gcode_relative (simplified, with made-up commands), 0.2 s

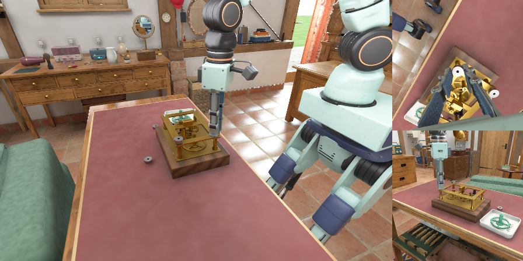R 447 -59 136, 1 -1 -100, 65 76 0, 27. Base. Camera 673 398 428, -29 -81 -52, -94 35 -1

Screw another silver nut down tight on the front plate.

G91 G1 X0.5 Y0.5 Z0.0 A0.0 B0.0 C-11.3 S14.6
